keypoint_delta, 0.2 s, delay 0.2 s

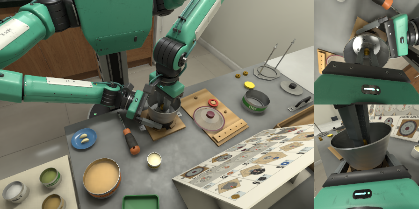R 46 508 415, 95 25 -21, -22 0 -98, 102. L 48 458 415, -1 100 0, -70 -1 72, 17. Base. Camera 550, 4 74 67, 100 -6 0

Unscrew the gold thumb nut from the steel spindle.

R500503500498502489500502506 L499501499494500506509500493 B500500500
